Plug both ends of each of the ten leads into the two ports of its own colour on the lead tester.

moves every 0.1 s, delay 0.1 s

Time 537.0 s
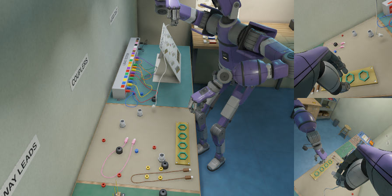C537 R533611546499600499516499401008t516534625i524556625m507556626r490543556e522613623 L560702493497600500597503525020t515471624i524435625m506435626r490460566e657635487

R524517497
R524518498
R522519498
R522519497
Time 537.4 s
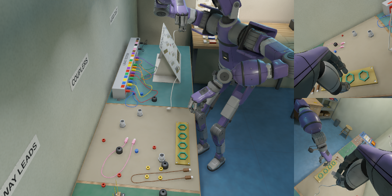C537 R542618545499600499516499401008t516534625i524556625m507556626r490543556e520616624 L560702493497600500597503525020t515471624i524435625m506435626r490460566e657635487

R522520497
R522522498
R521522498
R520523498
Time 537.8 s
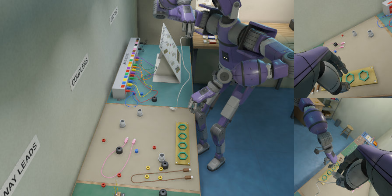C537 R551627544499600499516499401008t516534625i524556625m507556625r490543556e519620623 L560702493497600500597503525020t515471624i524435625m506435626r490460566e657635487

R521526499
R520530502e496511503
R509533514
R498533526t503521492i498492497
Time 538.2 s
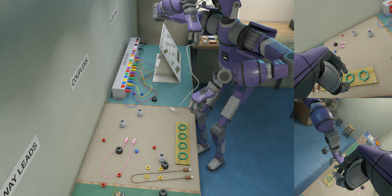C537 R558639545499600499517499401008t516534625i524556625m507556625r490543556e517625625 L561702493497600500597503525020t515471624i524435625m506435626r490460566e657635487

R492527536
R493519540
R496512540
R498509537
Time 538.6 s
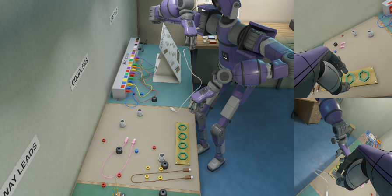C537 R556648561499600499516499401007t516534624i524557625m507556625r490543556e513633640 L560702493497600500597503525020t515471624i524435625m506435626r490460566e657635487

R499508535
R500508533
R500507532
R501506530
